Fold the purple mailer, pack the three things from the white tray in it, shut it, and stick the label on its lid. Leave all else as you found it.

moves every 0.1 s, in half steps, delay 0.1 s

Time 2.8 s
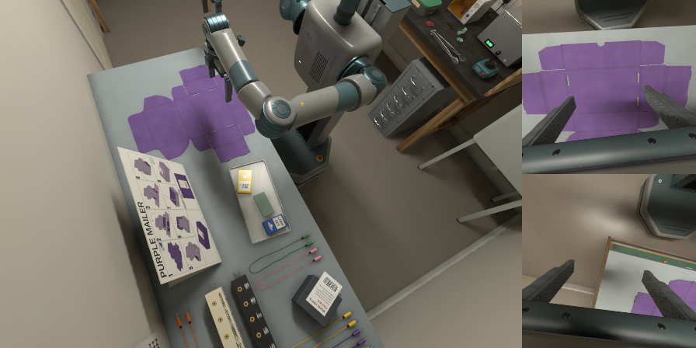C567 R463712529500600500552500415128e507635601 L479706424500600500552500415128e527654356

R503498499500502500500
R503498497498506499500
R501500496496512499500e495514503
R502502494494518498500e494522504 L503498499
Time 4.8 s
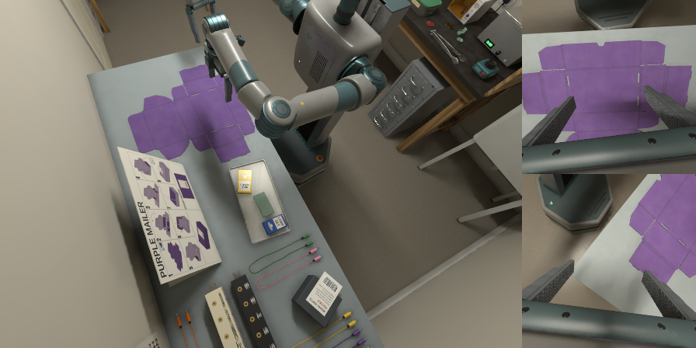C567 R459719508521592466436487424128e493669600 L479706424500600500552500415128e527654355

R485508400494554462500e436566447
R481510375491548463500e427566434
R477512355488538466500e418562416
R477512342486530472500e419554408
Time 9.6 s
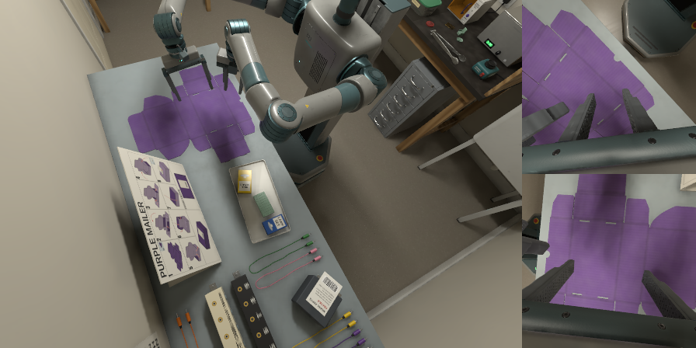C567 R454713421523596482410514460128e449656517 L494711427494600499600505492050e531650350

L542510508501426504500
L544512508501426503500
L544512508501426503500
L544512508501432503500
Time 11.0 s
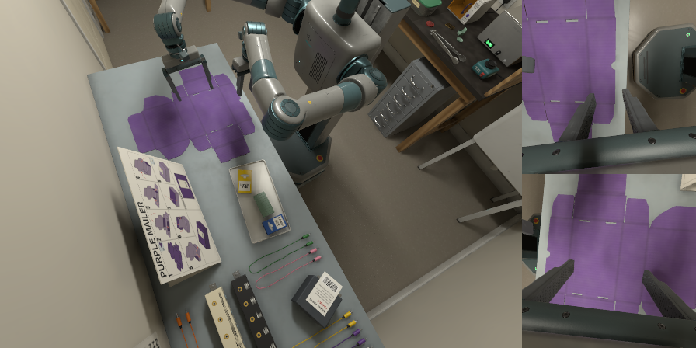C567 R454713421522596482410514460128e449656518 L505714429493600495583508556050e532647351

hold
R503528499499500502460 L501530498e496518499
R503560499499500502460 L499562497e494538494
R500584500500500500460 L499586496
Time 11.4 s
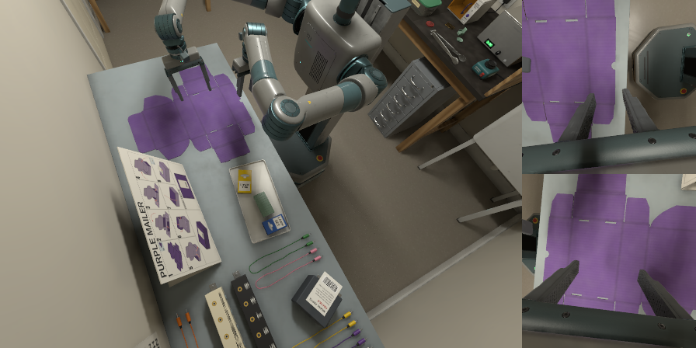C567 R455718421522596482409513460088e449658518 L505719429493600495583508556050e531649351

R500588500500500500472 L497590495499500502500
R500588500 L499590497
R504586501 L501586498
R504576499 L501570498
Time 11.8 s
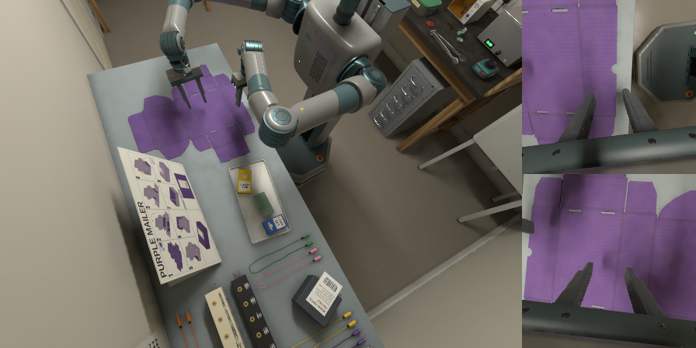C567 R454734421522596482410513460060e448667518 L504735428493600495583509556050e529660350

R503562499 L499550497
R503538499 L494526494
L490510492
R502520501503500499500 L483506488
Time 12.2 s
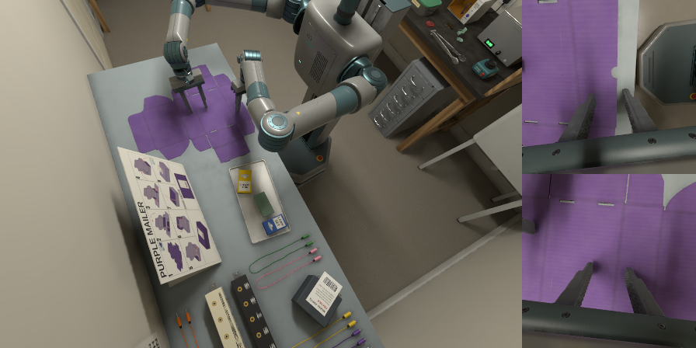C567 R454740421520596481409511459060e448671518 L504741428493600495583509555051e529665350

L477504486
L479502487
L486500491
hold
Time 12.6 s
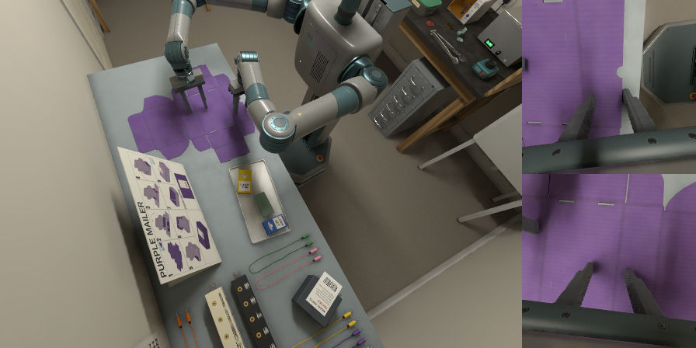C567 R454740421520596481409511460059e448670518 L502742427494600496583507555051e530665349

hold
hold
L493496496504498508500
L493492496509498511500
L493490496516498514500
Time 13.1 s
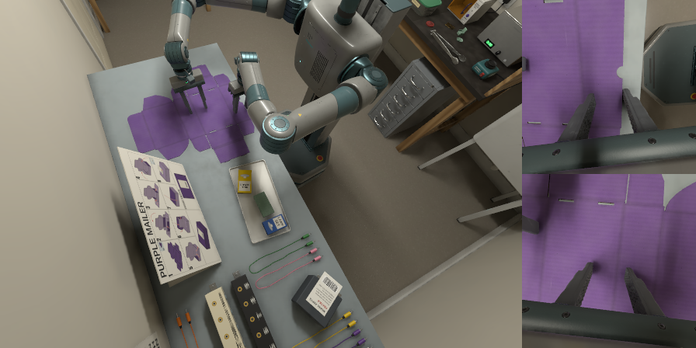C567 R454740421519596481409510460059e448670518 L501741427492600498583508556051e531666347

L493488496520498517500
L493488496523498518500
L493490496525500521500
L491492495525504521500
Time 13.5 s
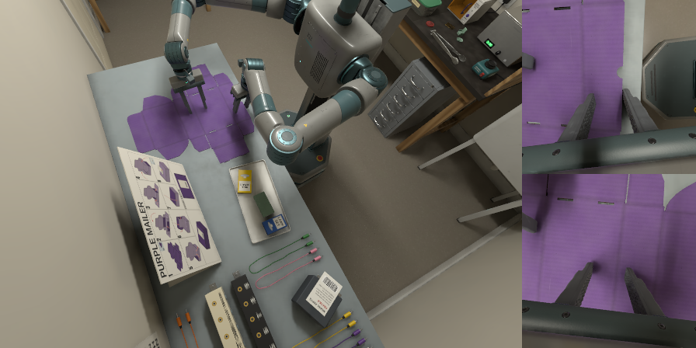C567 R453740421519596481409510460060e448670518 L501740427482598512582508557051e538670338

L491492497520510522500e551524449
L488492498513518519500
L487492500505524516500
L489490501502526513500
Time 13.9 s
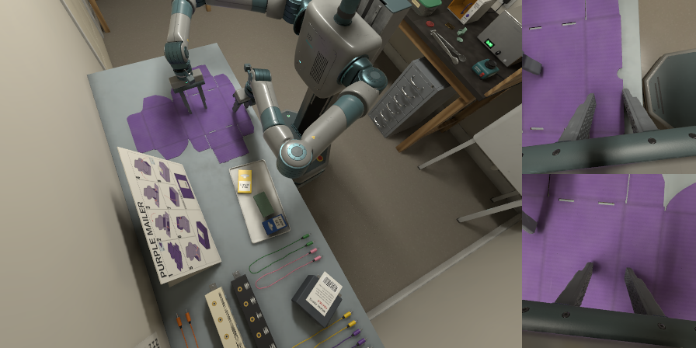C567 R453740421519596481409510460060e448670518 L499739426473594523586512549050e545673331

L494488504498526512500
R508520503499500502500 L492472499495518515500
R508522503495500509500 L485456495494508519500
R508524503493498515500e501502517 L480448489493498521500
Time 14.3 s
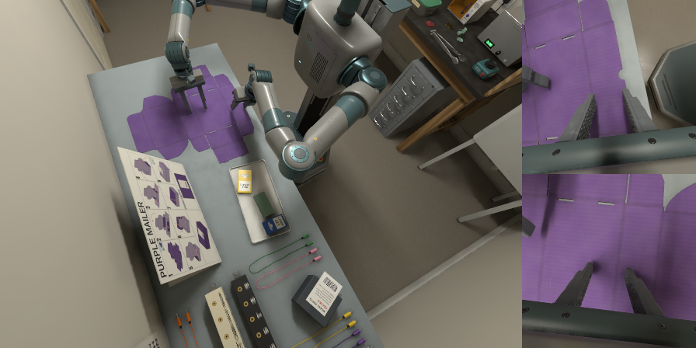C567 R453740421515597479409505460060e448670520 L497735426468591525590521538050e546671330

R508524503493498515500 L475450485494494517500
R508522503495498509500 L466456480500496513500
R508522503499500504500 L460462476506498506500
L453474471511500506500
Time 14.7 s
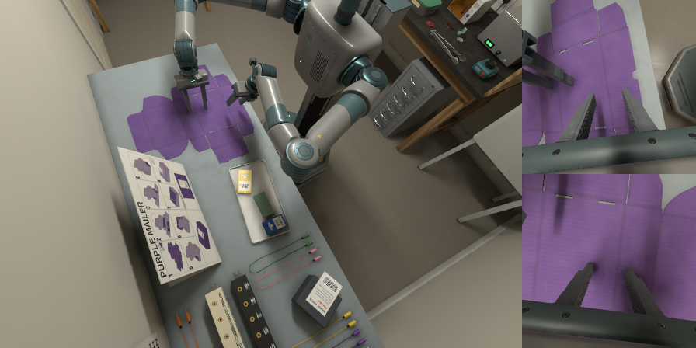C567 R454741421508596475409497459059e448669522 L492727423460589523587529540050e548667328

L448482472513500506500
L449496470514498509500e532524475
L449506470513496511500
L454518472508496513500
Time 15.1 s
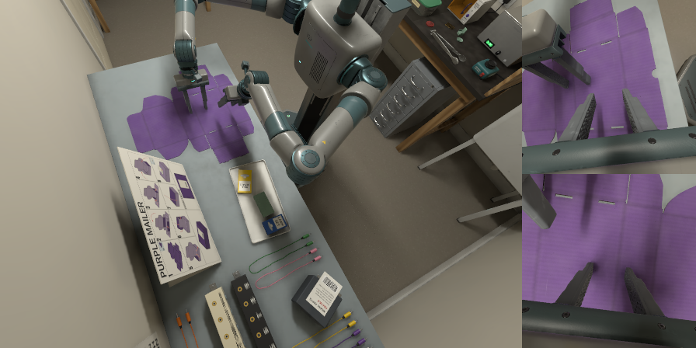C567 R454741421509597475409498459059e448669522 L482725418456585530585529543050e553670324

L459526478503496511500
L466534482499496508500
L473536487
L482528490
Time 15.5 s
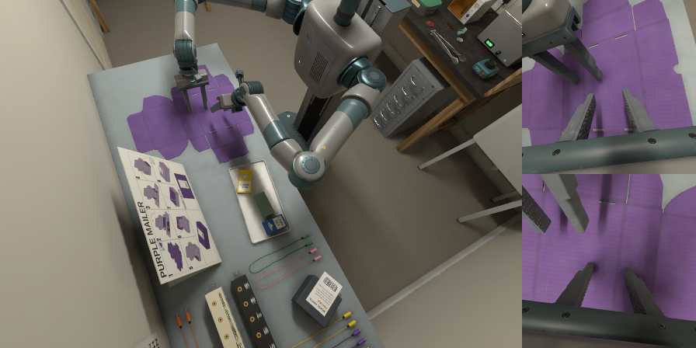C567 R454741421509597475409498459059e448669522 L475731415451582530583533545050e554677324

L493510496500500500500
L508478503501502496500
L516448510501504492500
L521424513497506484500
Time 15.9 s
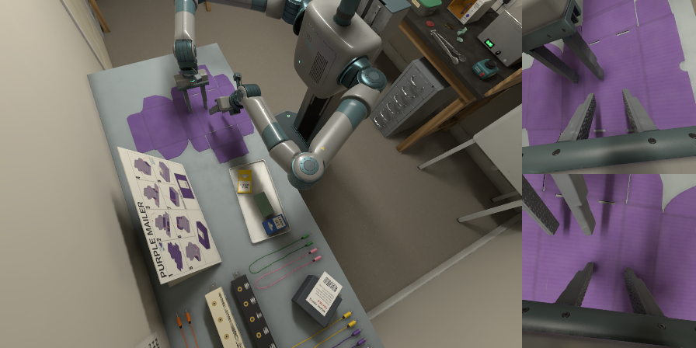C567 R454741421509597475409498459059e448669522 L475729415453583531584531545050e554675324

L522418516492508478500e471414524
L515440511493508483500e479432518
L508470507
hold
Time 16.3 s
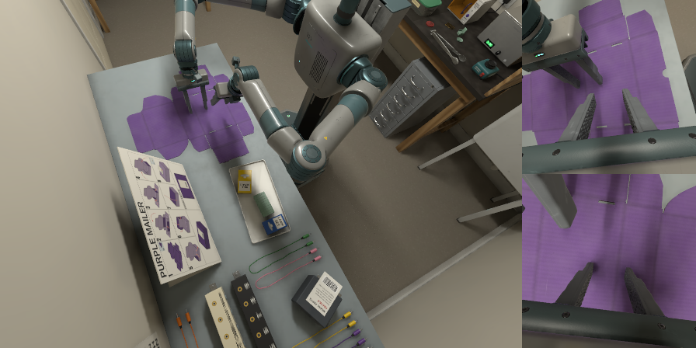C567 R454741421508596475409498459059e448669522 L478718417462588529588525540050e551663327

L503498499
hold
L508500503499498497500
R506522502500500500500 L531512515491492489500
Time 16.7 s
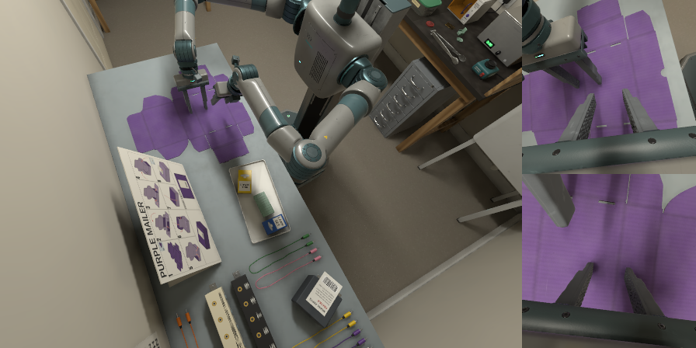C567 R454741421509597475409498459059e448669522 L479718417463588529588524540050e551663327

R506522502503500499500 L557524525482486477500
R506522502503500497500 L575532535474482470500
R506522502503500497500 L581534535473478468500
R506520502502500494500 L583536534471478467500
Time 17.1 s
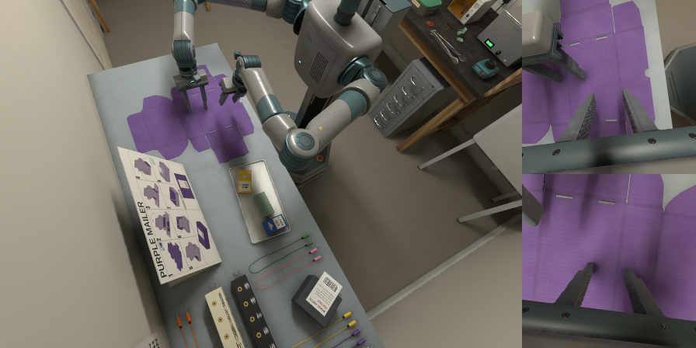C567 R454741421510597477409500459059e448669521 L490723422475596514587516546050e542657336

R506520502502500494500 L582542532473480468500
R506520502504500493500 L565566526477484473500
R506520502505500491500 L547588518484488480500e452532556
R506520502505500491500 L525584508489492488500e468540533
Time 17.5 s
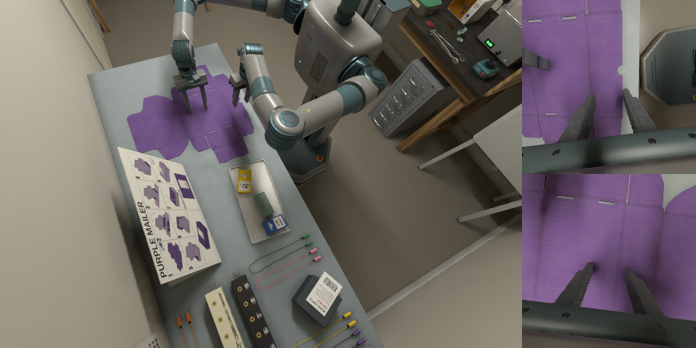C567 R454741421512597477409502459060e448669521 L502734427491600497584509554050e532656348

R506520502506500489500 L508560501e485530512
R506522502506500489500 L495530496
R506522502506500489500 L488512492
R506522502508500490500 L480504489
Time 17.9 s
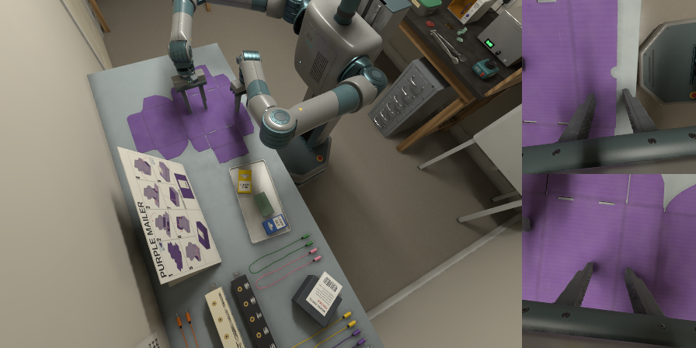C567 R454740421515596478409505459060e448670520 L503741427494600495583508555051e529660350

R505522504508500488500 L477504488
L480500489
R505524504506500489500
L493498496
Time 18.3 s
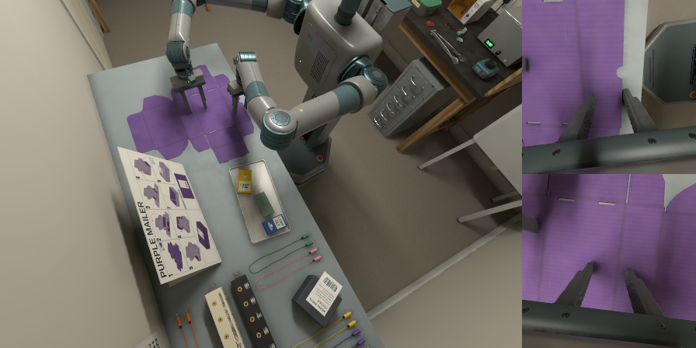C567 R454740421518596480409508460060e448670519 L501742426495600496583507555051e530661350

R507524504505500491500
hold
hold
L491494495504500506500
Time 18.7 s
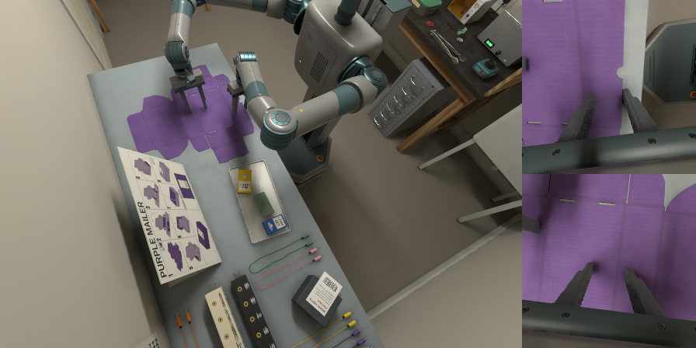C567 R454740421519596480409509460060e448670518 L501742426494600495583507555051e530660350

L491490495509500509500
L491488495516498514500
L491490495520498517500
L491490495523498520500
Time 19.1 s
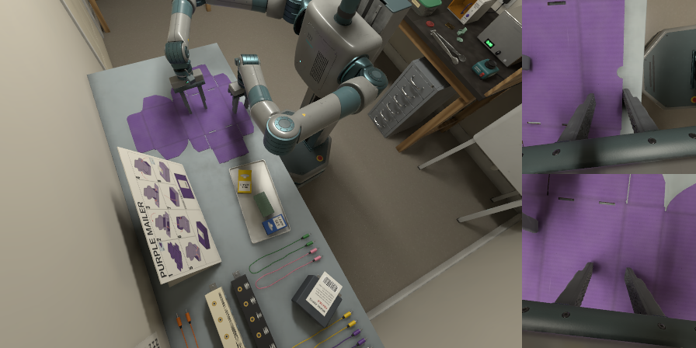C567 R453740421518596480409509460060e448670519 L501740426489599504583507555052e534662344

L489490494525500521500
L489492496525504521500
L486494497522508522500
L485494499515516520500
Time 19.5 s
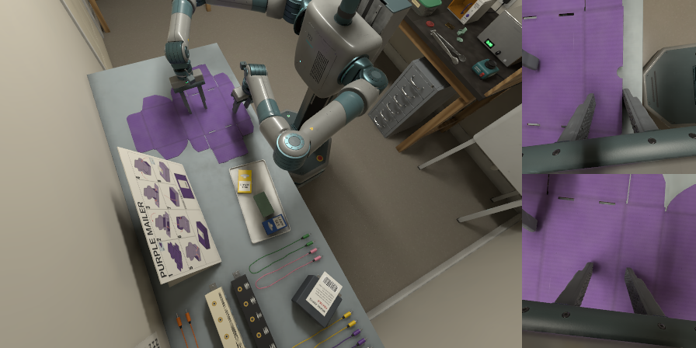C567 R453740421518596480409509460060e448670519 L500739426478596519584508554052e543668334

L485492499507524517500
L485490501501528515500
L485490499497526514500
L485492499497516509500
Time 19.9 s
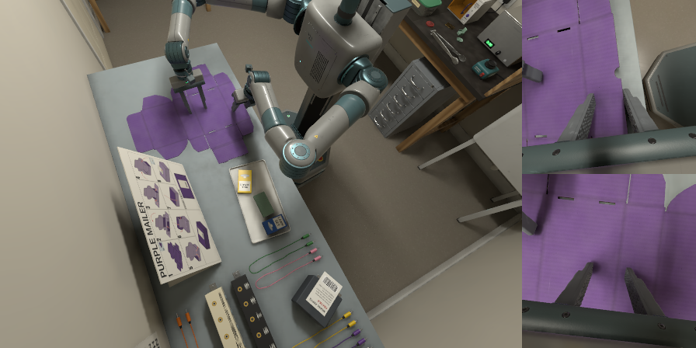C567 R453740421518596480409509460060e448670519 L499738427475593526591513540052e546670330

L488494498498508506500
L489496496
hold
hold
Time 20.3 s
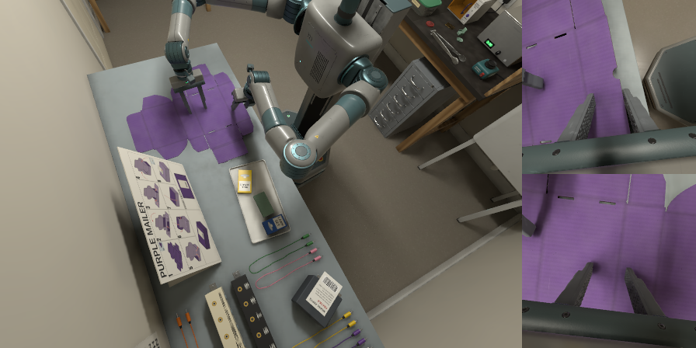C567 R453740421518596480409509460060e448670519 L499738427475593527592514536052e546670330

R509526505500498500500 L480476491497498514500e505480497
R509528505497498508500 L473456487495498521500
R511528506494498513500 L464444482492496525500
R511528504494498513500 L458446480494494523500
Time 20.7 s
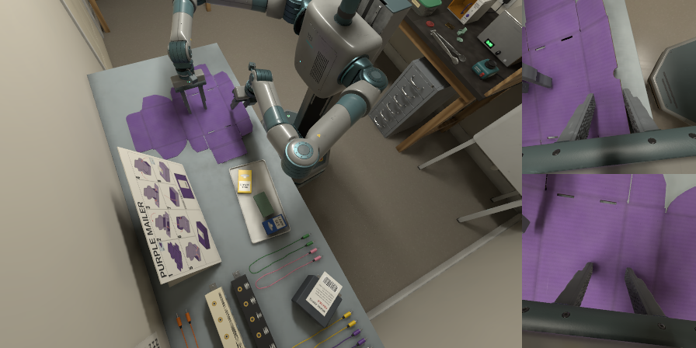C567 R453741421511597477408501460061e448670521 L497733425468591524590522537052e547665330

L453452478499496516500
L449460475504498512500
R509528503502500501500 L444470471509498509500
L443482468514498509500
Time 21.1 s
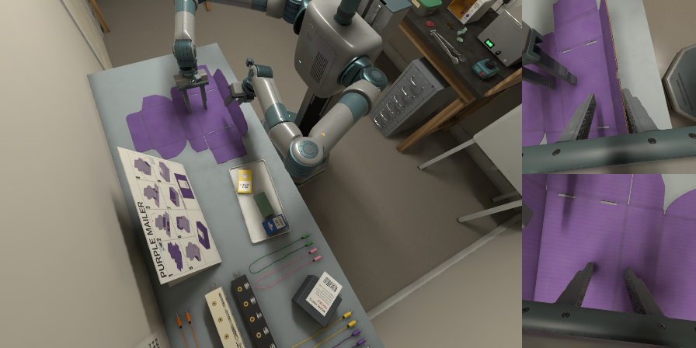C567 R453741421509596475409498459059e448670522 L489726422461589525588527539051e550663327

L441494468515498511500e532528473
L443506468512496515500
L449518470506496515500
L456528475500494513500
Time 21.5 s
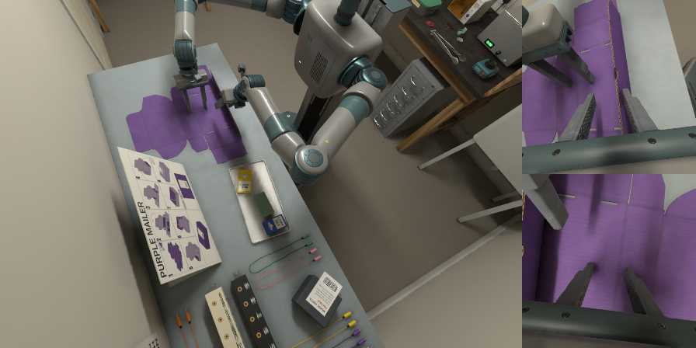C567 R453741421508597475409497459059e448669522 L479726417455584532585529543050e554668324

L461536478
L468538483498498506500
L479530489
L488520492
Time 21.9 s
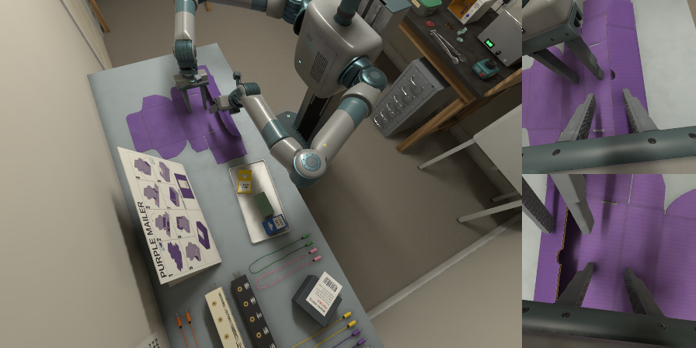C567 R453741421508597475409497459058e448669522 L474730414453582531584532544051e554673324

R509528503 L497496497500500500500
L506466502499502496500
L513434506494506487500
L515416511489508482500e472410527
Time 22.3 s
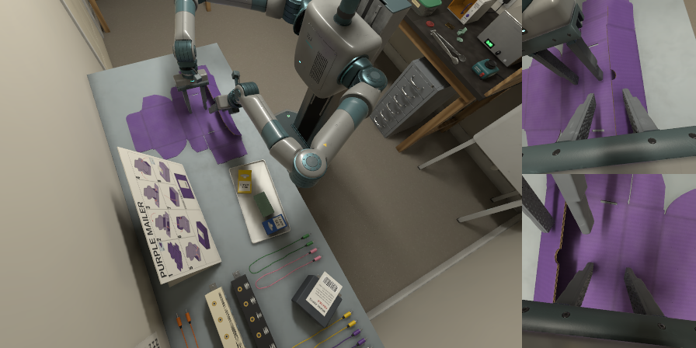C567 R453741421508597476409498459059e448669522 L475726415457584532586528543050e554669324

L513436511491508484500
L508464507
L504490501
hold
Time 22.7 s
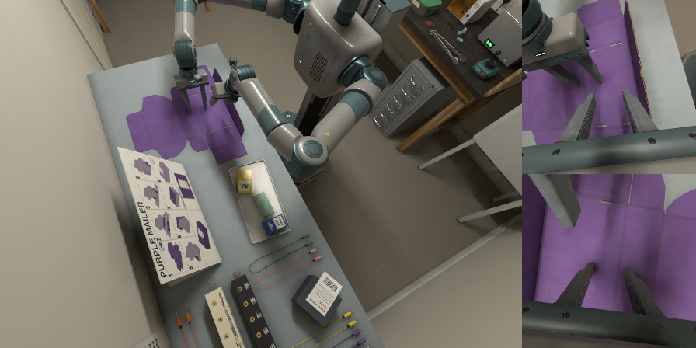C567 R453741421508597475409497459059e448669522 L477718416464588530589523539050e551659327

hold
hold
hold
hold
L500498500
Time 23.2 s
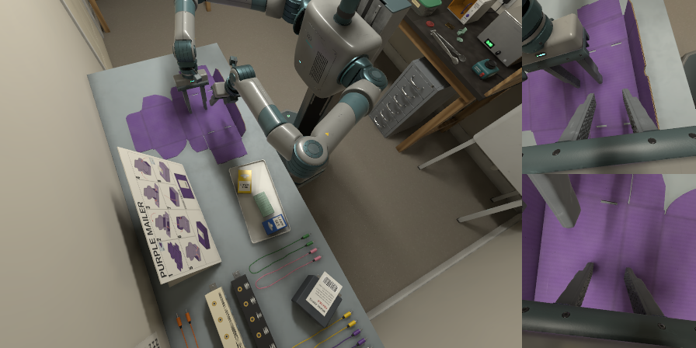C567 R453741421508597475409497459059e448669522 L477718416464588530589524539050e551659327

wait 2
R493492502503504497500
R470462501508508494500 L500500500499500497509
R432454502511510497500 L501504503491496489500
R403462506513512500500 L502506507484494478500
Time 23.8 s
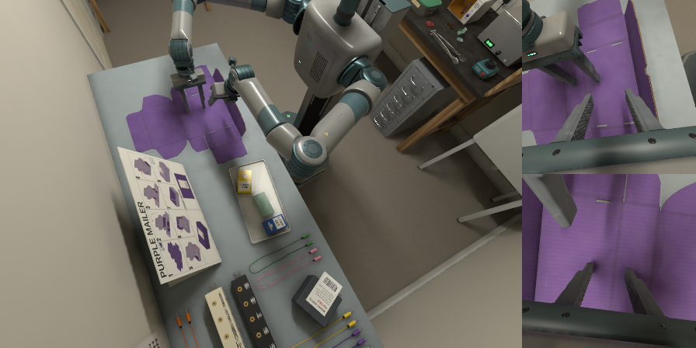C567 R448737421510597479407502463060e448667520 L477718416466590528590522539059e549658329

R387484511516512501500e500482456 L503508509479492470500
R380496513518512502500e500488443 L503512509475492466500
R378498512518510502500e501492433 L502514507475492466500
R380496513518510502500e504494425 L504520508475492466500
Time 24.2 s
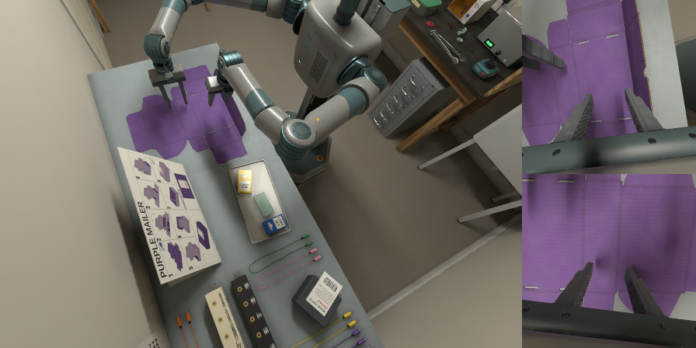C567 R426735423510599489405506470060e448664511 L476720418483598514591510541059e539652340

R380496513520510504500 L504536506479492470500
R382496511520512504500 L504554506481492475500
R398504502516510503500 L503568503486496485500
R415514495509506503500 L504574501494498494500
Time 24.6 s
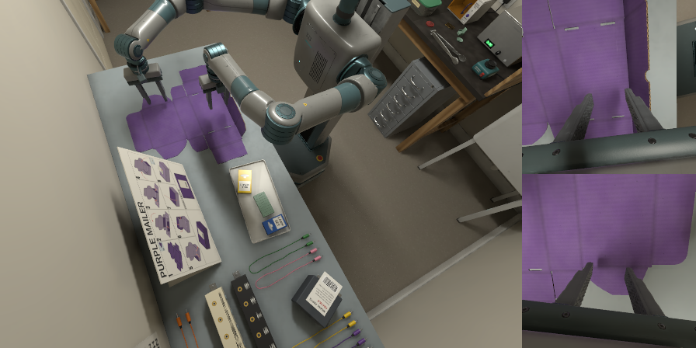C567 R405735425510600499403509477060e449664495 L477729419500600501590500544059e530653352

R429522491507504504500 L503576499
R454526493 L503572499
R482532496 L502564501
R504524499 L504542501
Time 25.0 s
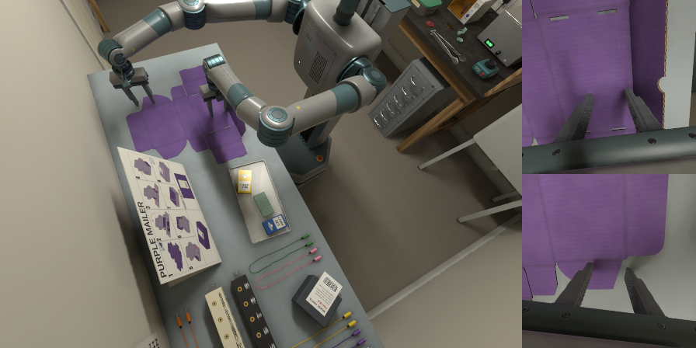C567 R396740424509600502403509479060e452668482 L477741419500600500590500545059e528660352

R506494502500500500500 L502498501
hold
hold
hold
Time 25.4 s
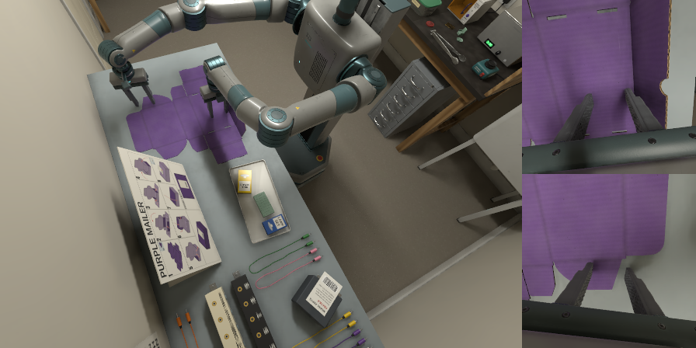C567 R396740424509600502403509479060e452668482 L477741419500600500590500544059e528660352

R504498501
hold
R504502501 L502502501
R506506502 L504508501
R506510502499500502500 L504512501
R506512502 L504516501
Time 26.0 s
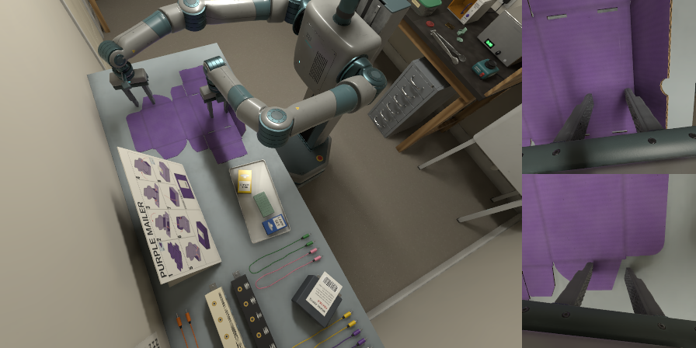C567 R396740424509600502403509479060e452669482 L477742419500600500590500544059e528660352

R510510501 L506520502
R516506501 L506524502
R525504502 L506526502
R528502503
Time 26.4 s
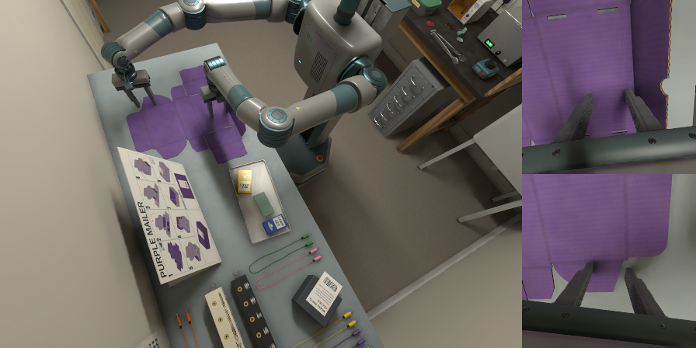C567 R397742424508600501403508479060e451669486 L477742419500600500590500544059e528661352

R525500502
R516498501
hold
R515496501501498496500
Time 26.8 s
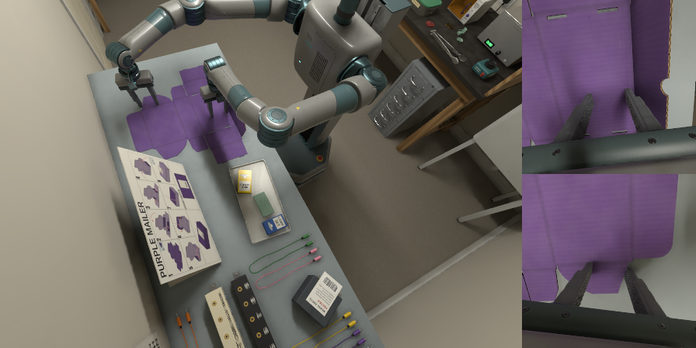C567 R399742425506600501402506480062e450668489 L477742419500600500590500544059e528661352

hold
hold
R513498498
L504526501500498500500
R511496497496498494500
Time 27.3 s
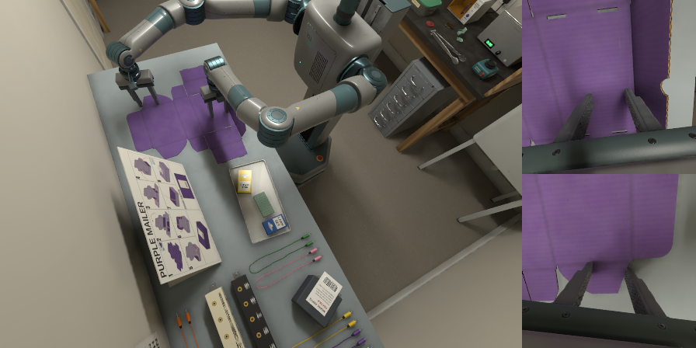C567 R399741425506600501402506480062e450668489 L477742419500600500590500544059e528661352

R511492497490498492500
R511490497484496492500
R511490499478496490500
R511492499474496489500
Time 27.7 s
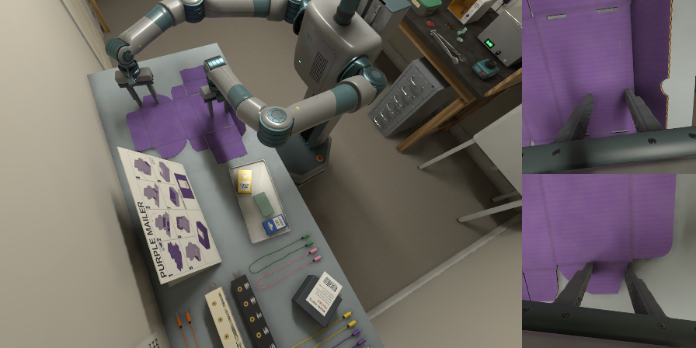C567 R399740425508599493403506479061e449669495 L477742419500600500590500544059e528661352

R511492499470498488500
R511492497470502488500
R512492496472508489500
R513494494479516487500
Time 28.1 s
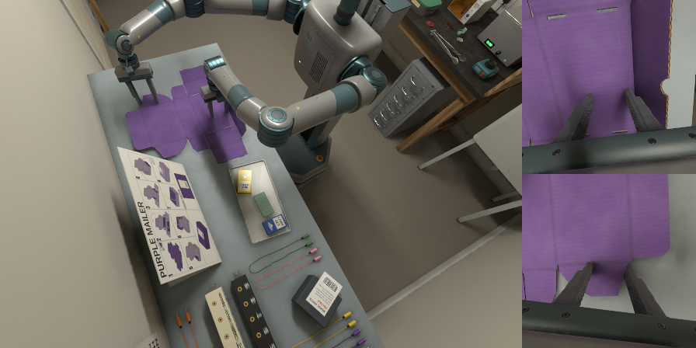C567 R399739425513596474402507480061e448672506 L477742419500600500590500544059e528661352

R513494492488522485500
R513492492494526485500
R514490490498526487500
R515476494499520489500
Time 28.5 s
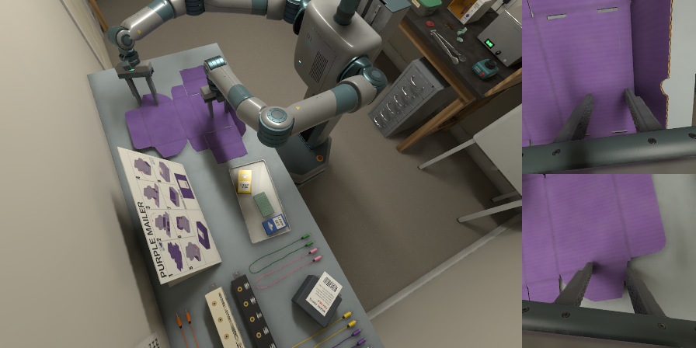C567 R400738424514593466401513495062e448673510 L477742419500600500590500544059e528661352

R516460497
R519444500499506496500
R520442503
R516456501
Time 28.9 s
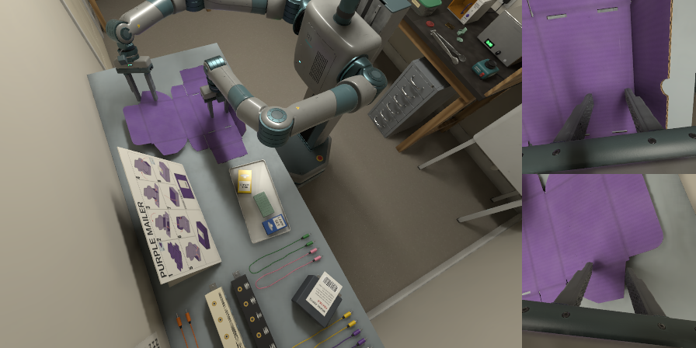C567 R401730424513593465401514500061e448669512 L477742419500600500590500544059e528661352

R513476500
hold
hold
hold
R524468504
